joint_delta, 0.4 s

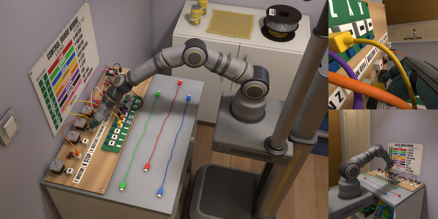R joints -3 58 13 68 -115 -29 34, 668 211 907, 61 6 -79, 3 99 10, 5, tips 13 27 104, 14 51 105, 6 38 53. Torso joints 572. Base. Camera 163 991 1960, 17 -65 -74, -97 -25 0

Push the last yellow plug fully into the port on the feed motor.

R506523506485503491483495t506521492i504477490m500500500 B500500500
